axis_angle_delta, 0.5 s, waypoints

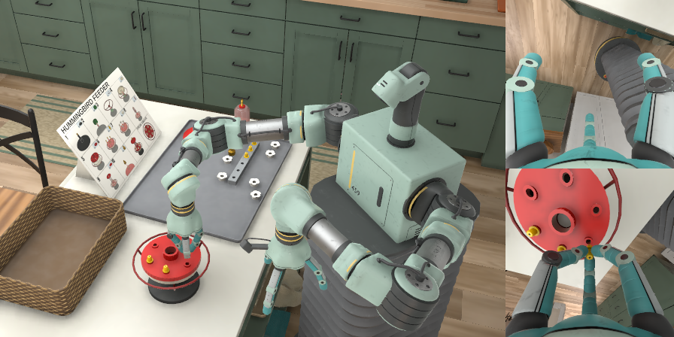R 538 -184 177, -1 0 -100, -63 77 0, 7, tips 0 -11 146, 10 5 147, -10 6 147. L 430 144 323, 0 0 -100, 0 -100 0, 142, tips 0 82 147, 71 -41 147, -71 -41 147. Base. Camera 921 884 1362, -37 -68 -63, -88 47 1

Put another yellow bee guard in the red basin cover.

right position: 0.4 0.3 -1.4; rotation: 0.48 -0.88 0.02 0.5; gripper: 0.0; thumb: 0.0 0.8 -0.4; index: -1.1 -0.6 -0.7; middle: 1.1 -0.6 -0.7
left position: 0.0 -0.2 0.0; rotation: -0.09 -0.99 -0.13 0.1
base: 0.0 0.0 0.0
